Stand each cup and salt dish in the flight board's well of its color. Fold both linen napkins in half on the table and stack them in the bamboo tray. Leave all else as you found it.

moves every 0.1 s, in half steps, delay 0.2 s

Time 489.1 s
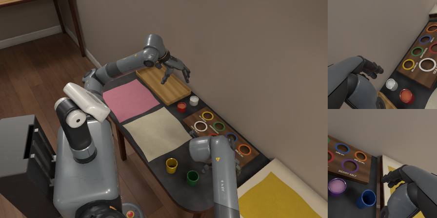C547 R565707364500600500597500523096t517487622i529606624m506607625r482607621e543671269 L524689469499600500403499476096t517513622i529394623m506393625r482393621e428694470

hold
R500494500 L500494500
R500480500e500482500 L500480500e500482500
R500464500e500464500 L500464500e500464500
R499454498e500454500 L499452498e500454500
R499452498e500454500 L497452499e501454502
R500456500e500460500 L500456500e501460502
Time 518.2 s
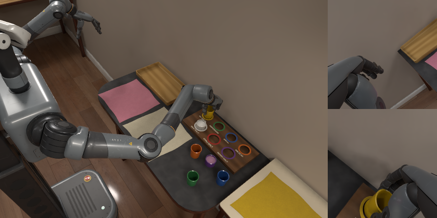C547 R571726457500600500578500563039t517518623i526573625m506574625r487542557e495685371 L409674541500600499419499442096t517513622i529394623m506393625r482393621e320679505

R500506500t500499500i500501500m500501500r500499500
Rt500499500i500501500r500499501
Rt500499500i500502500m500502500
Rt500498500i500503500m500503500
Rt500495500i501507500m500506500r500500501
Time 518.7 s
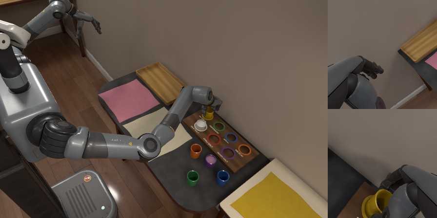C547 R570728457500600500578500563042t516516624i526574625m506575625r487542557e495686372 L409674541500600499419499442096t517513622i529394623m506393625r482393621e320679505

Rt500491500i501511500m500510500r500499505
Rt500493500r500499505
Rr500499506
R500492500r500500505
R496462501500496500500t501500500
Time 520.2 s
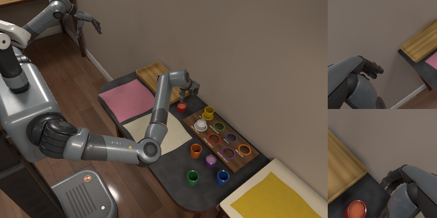C547 R542714469500600500567500574062t517507624i527586625m506586625r487540567e495687367 L409674541499600499419499442096t517513622i529394623m506393625r482393621e320679505

hold
R500500500
hold
R500504500
R502520499
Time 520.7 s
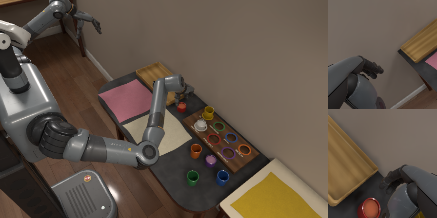C547 R536722471500600500564500577062t517507624i527586625m506586625r487540567e493691367 L409674541500600499419499442096t517513622i529394623m506393625r482393621e320679505

R502538499
R500544500e495510498
R498542501t500503500i500498500m500497500
R500534500t500505500i500496500m500495500
R500526500t500505500m500495500
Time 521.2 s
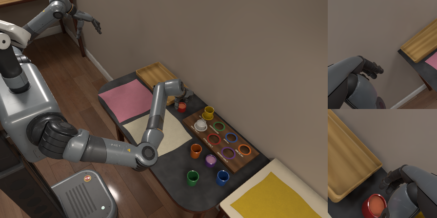C547 R536730471500600500564500577062t517507624i527586625m506586625r487540567e492693367 L409674541500600499419499442096t517513622i529394623m506393625r482393621e320679505

R500514500t500505500i500496500m500495500
Rt500504500i500496500m500495500
Rt500504500i500495500m500494500
Rt500504500i500495500m500494500
Rt500504500i499495500m500500499
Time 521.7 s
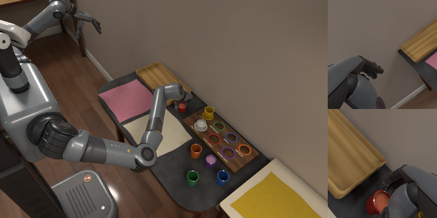C547 R536735471500600500564500577048t517514624i527580625m506578625r487540567e491695367 L409674541500600499419499442096t517513622i529394623m506393625r482393621e320679505

Rt500499500i499494500
Ri500497500
Rt500506499i500497499m500495499r500500499
Rt501514498i500496499m500492499r500500497
Rt501518497i499493498m500491498
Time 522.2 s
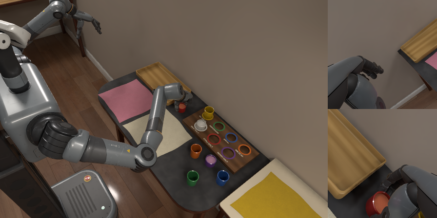C547 R536735471500600500564500577045t517514624i526574625m506577624r487540567e491695367 L409674541500600499419499442096t517513622i529394623m506393625r482393621e320679505

Rm500493499r500500497
Ri499492499m500492499r500500497
R499494498r500500497
R502466495500502500500m500492498r500500497
R509436489500504500500
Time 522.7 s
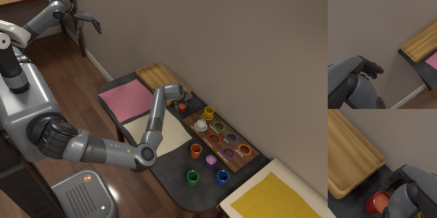C547 R536735471500600500564500577041t517517623i526574625m506575625r487540562e491695367 L409674541500600499419499442096t517513622i529394623m506393625r482393621e320679505

R523424469500508500500r500501497
R539432446500514500500
R556456428500516500500
R564482416499518503500m500492498r500501499
R565498412499518503500e504486446
